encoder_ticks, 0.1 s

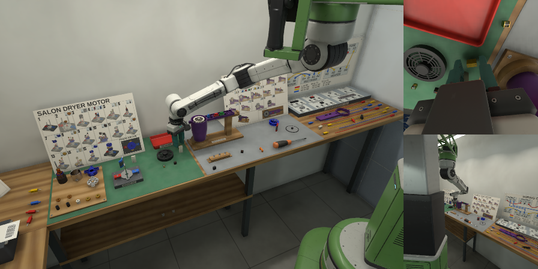R joints 29 63 -101 75 66 -74 63, 903 54 33, 0 0 -100, -19 -98 0, 32. Torso joints 523. Base. Camera 263 938 793, 41 -73 -55, -88 -48 -3
2381,2762,900,2896,2794,1209,2760,32,523,0,0,2048

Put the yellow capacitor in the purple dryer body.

2376,2753,899,2880,2788,1220,2755,32,523,0,0,2048
